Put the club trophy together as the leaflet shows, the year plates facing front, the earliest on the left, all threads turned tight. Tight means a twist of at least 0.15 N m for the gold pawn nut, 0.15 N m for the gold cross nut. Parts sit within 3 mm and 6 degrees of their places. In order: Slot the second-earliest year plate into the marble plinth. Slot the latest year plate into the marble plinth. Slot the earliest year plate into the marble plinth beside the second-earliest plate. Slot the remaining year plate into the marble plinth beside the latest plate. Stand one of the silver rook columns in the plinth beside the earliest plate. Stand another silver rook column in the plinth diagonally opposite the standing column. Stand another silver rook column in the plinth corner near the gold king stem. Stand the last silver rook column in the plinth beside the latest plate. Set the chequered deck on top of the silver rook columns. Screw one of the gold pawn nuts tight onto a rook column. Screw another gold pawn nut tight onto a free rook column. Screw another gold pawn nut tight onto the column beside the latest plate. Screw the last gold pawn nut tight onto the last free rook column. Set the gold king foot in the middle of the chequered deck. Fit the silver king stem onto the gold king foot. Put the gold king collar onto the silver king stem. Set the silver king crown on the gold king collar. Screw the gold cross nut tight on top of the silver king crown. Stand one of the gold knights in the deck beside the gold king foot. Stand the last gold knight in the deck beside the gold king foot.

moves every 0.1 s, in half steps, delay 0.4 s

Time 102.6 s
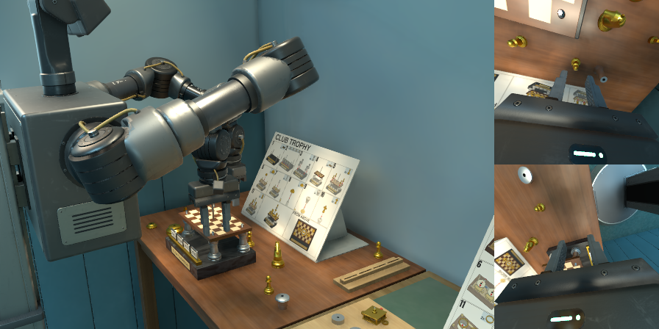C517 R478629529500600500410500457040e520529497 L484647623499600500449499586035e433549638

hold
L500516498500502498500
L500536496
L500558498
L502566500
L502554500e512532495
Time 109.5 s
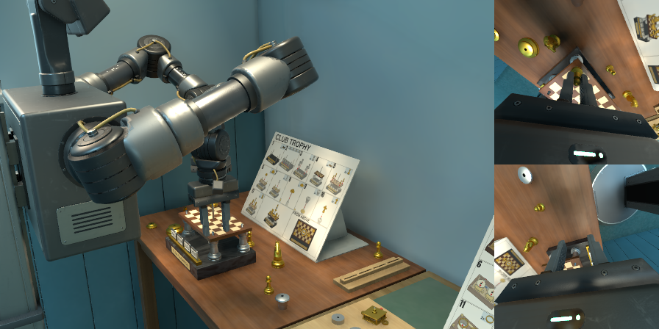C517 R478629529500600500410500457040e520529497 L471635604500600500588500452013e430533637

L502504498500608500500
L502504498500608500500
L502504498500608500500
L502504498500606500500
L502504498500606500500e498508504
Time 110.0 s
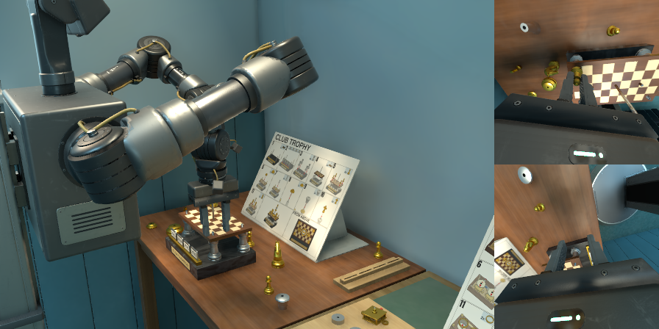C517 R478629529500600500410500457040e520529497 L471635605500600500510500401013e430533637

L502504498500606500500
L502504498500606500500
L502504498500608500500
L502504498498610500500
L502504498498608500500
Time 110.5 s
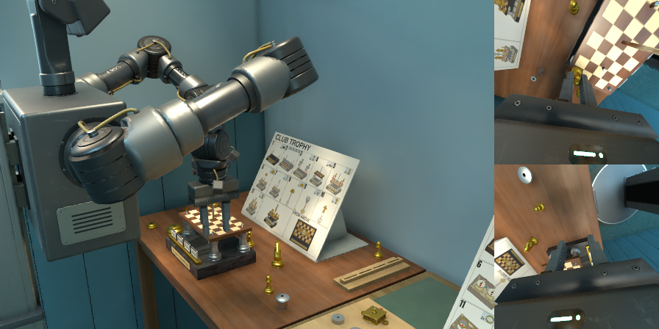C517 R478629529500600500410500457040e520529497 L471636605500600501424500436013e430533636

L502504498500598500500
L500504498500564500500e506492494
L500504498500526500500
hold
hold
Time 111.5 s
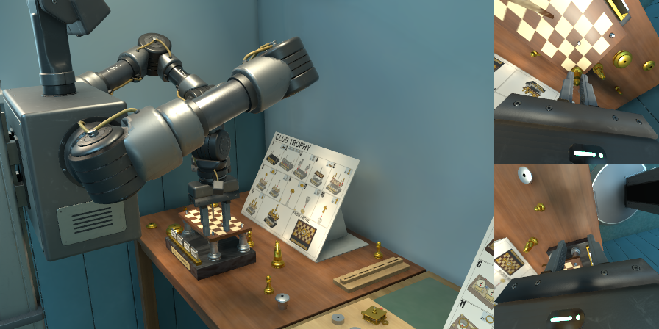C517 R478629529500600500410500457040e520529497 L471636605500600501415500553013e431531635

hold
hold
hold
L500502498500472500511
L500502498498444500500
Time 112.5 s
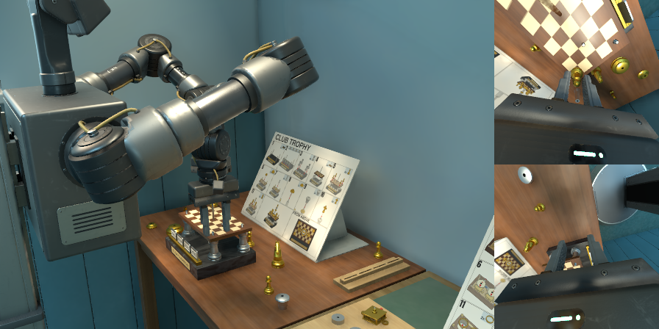C517 R478629529500600500410500457040e520529497 L471636604500600500407500536024e431532636

L500500498500390500500
L500500500500392500500e498510504
L500500500500392500500
L500498500500392500500
L500498500500390500500e498506502
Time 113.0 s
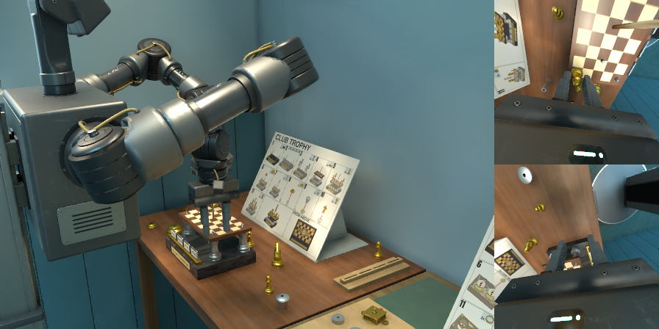C517 R478629529500600500410500457040e520529497 L471636604500600500416500446024e430535637

L500500500500392500500
L500500500500392500500
L500500500500392500500
L500500500500394500500e500506502
L500498498500392500500
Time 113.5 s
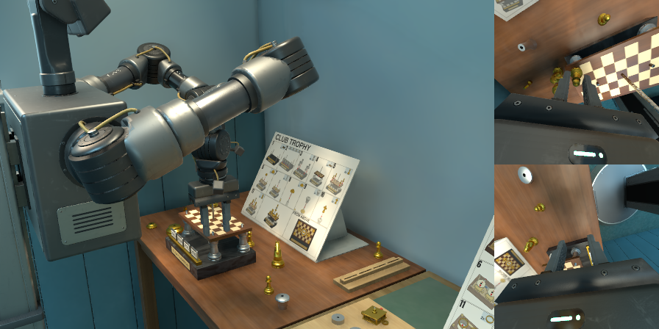C517 R478629529500600500410500457040e520529497 L471636605500600500499500400024e429538638

L500498498500390500500
L498500500500390500500
L500500500500392500500e498504502
L500500500500392500500
L500500498500392500500
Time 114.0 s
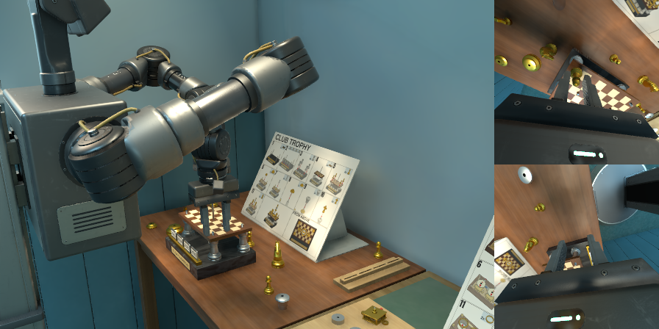C517 R478628529500600500410500457040e520529497 L471636605500600500582500443024e429540639

L500500500500392500500
L500500500500392500500e504492496
L500500500500392500500e504480494
L500498500500394500476
L500498498500414500500
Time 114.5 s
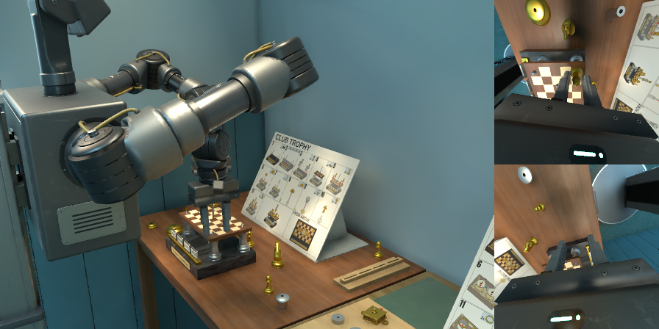C517 R478629529500600500410500457040e520529497 L471636604500600500593500537024e428543640

L498500500500440500500
L498500500498490500500
L498500500500536500500
L498500500500576500500e502490496
L500500500500600500500
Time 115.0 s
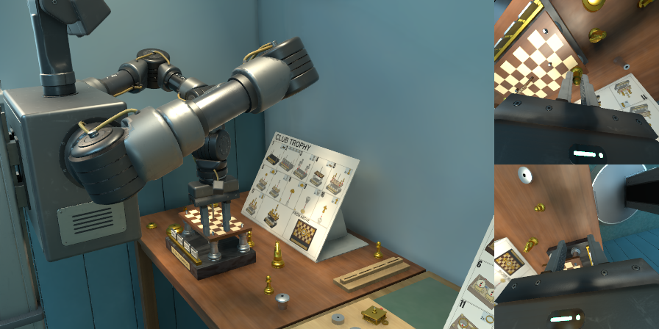C517 R478629529500600500410500457040e520529497 L471635604500600501526499597014e429542640

L500500500500612500500
L500500500500614500500e502486496
L500500500502614500500
L500500500502614500500
L500500500500614500500
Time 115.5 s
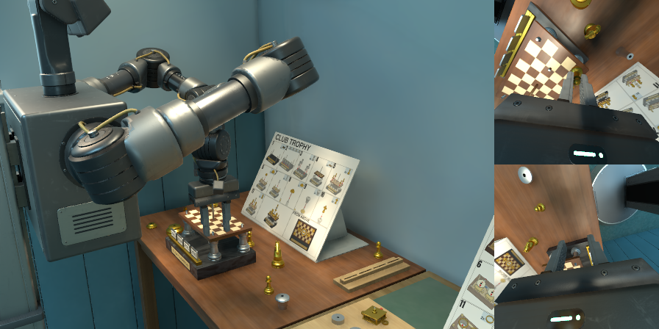C517 R478629529500600500410500457040e520529497 L471635604500600500559500581013e428541640

L500500502500614500500e504488494
L500500502500616500500
L502500502502612500500
L502500500502614500500
L502500500500612500500e506484492
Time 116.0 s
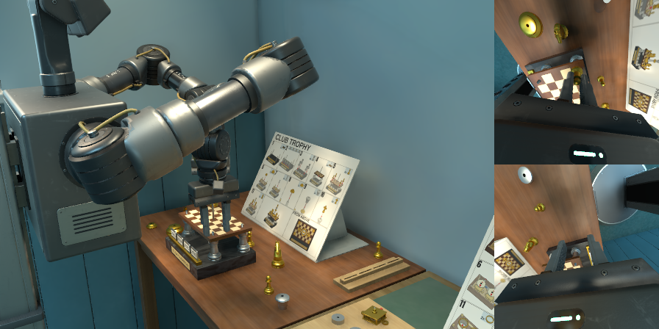C517 R478629529500600500410500457040e520529497 L471636604500600500600500491013e429539639

L502500500500614500500
L502500500500614500500
L502500500500612500500
L502500500500614500500e506486492
L502500498500616500500
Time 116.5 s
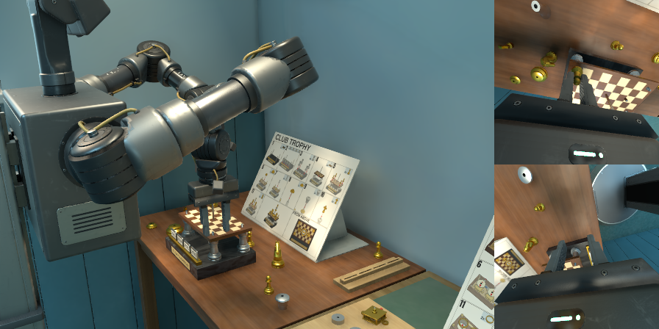C517 R478629529500600500410500457040e520529497 L471636604500600500543500410013e430535638

L502500498500614500500e500506502
L502500498500612500500
L502500498498614500500
L502500498498614500500
L502500496500612500500
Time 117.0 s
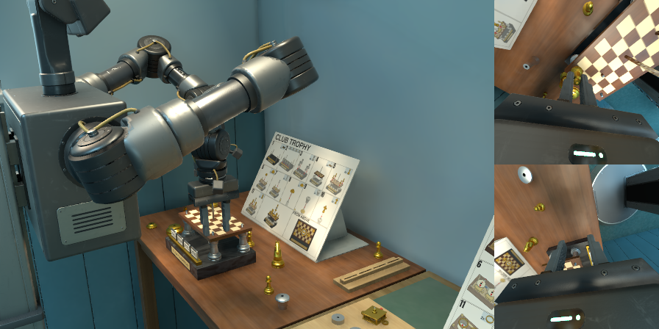C517 R478628529500600500410500457040e520529497 L471636605500600500444500417013e431532636

L502500496500614500500e504488494
L502502496500608500500
L500500496498570500500
L500500496498526500500
hold
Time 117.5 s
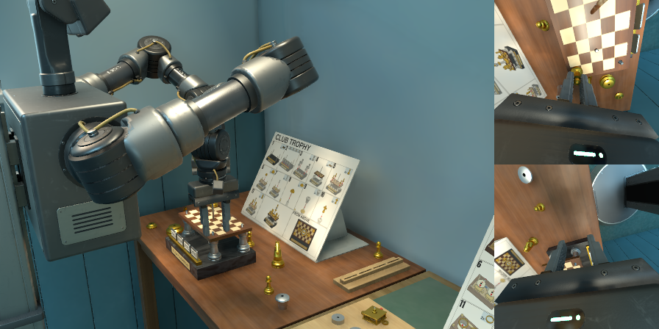C517 R478629529500600500410500457040e520529497 L471636605500600501400500504013e431533636

hold
L500500498500474500511
L500500498500444500500e500502502
L500500496500418500500
L500502498500400500500
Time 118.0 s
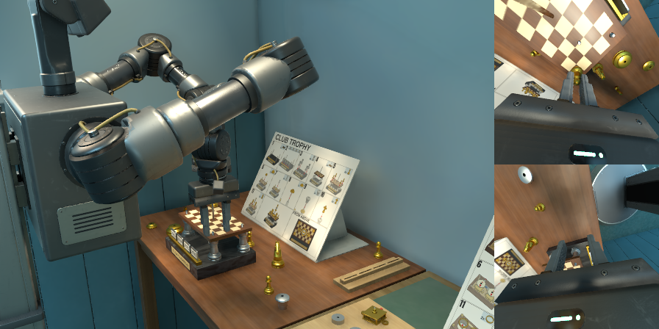C517 R478629529500600500410500457040e520529497 L471636605500600500415500553013e431531635

L500502500500394500500
L500500502498390498500e492506506
L498500500500390498500
L500498500500390500500
L500498498500392500500
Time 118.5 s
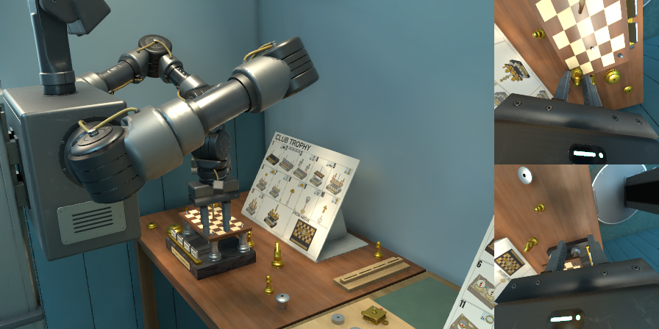C517 R478629529500600500410500457040e520529497 L471636604500600501400500502024e431533636

L500500500500392500500
L500500500500392500500
L500500500500392500500e500508502
L500500500500394500500
L500500500500392500500
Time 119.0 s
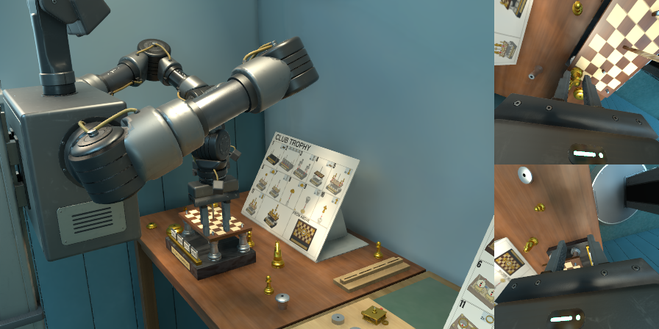C517 R478629529500600500410500457040e520529497 L471636604500600500443500418024e430535638

L500500500500390500500e496506504
L500500500500390500500
L500500498500392500500
L500500498500392500500
L500500500500392500500e500510502
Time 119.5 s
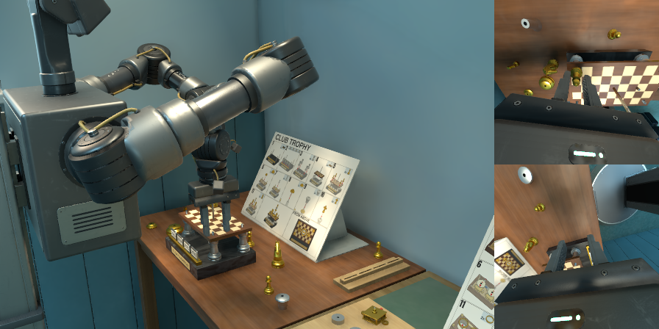C517 R478629529500600500410500457040e520529497 L471636605500600500546500411024e429539639

L500500500500390500500
L498500500500392500500
L498500500500394500500e498506502
L500500500500390500500
L500500500500390500500
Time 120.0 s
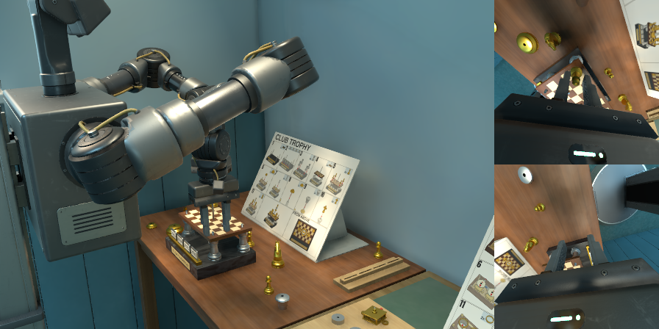C517 R478628529500600500410500457040e520529497 L471636604500600500598500479024e429541640

L500500500500392500500e502488496
L500498500500396500476
L500498498500414500500
L500500498500440500500e502504500
L500500500500488500500
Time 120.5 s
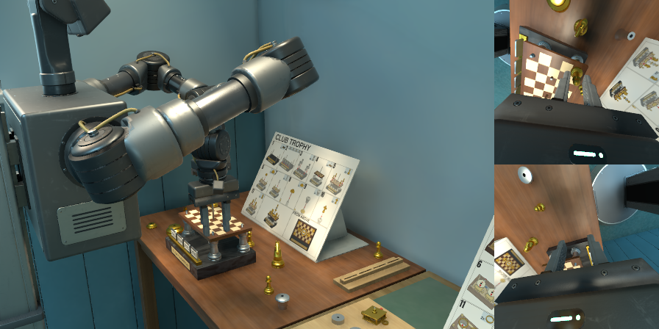C517 R478629529500600500410500457040e520529497 L471636604500600500571500570024e428544641

L500500500500536500500
L500500500500576500500
L500500500500600500500e502488496
L500500500500610500500
L500500500500612500500
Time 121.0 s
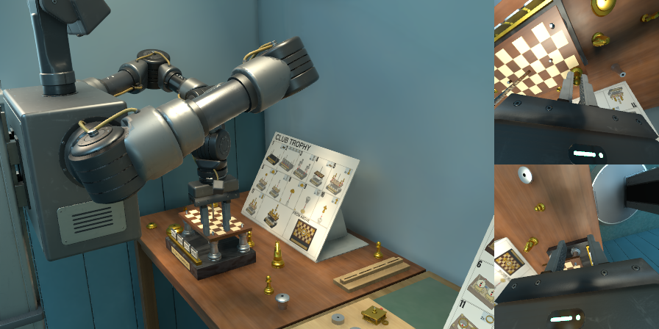C517 R478628529500600500410500457040e520529497 L471636605500600500518500598013e429542640

L500500500500616500500e504488494
L500500500500614500500
L500500500500614500500
L500500500502614500500e506488494
L500500500502612500500
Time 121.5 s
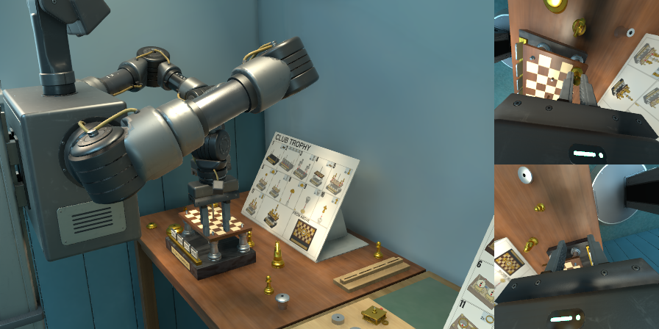C517 R478629529500600500410500457040e520529497 L471636604500600500586500550013e429540640

L502500500500614500500
L502500500500614500500e504490494
L502500500500612500500
L502500500500614500500e506488492
L502500500500614500500
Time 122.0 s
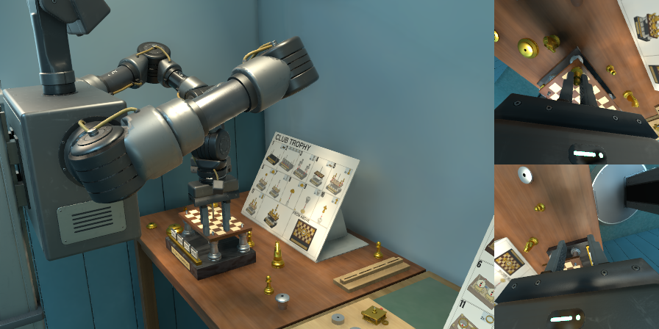C517 R478628529500600500410500457040e520529497 L471636604500600500587500451013e430537638

L502500500500614500500
L502500500500614500500
L502502498500612500500e500506502
L502502498500614500500
L502502498500614500500
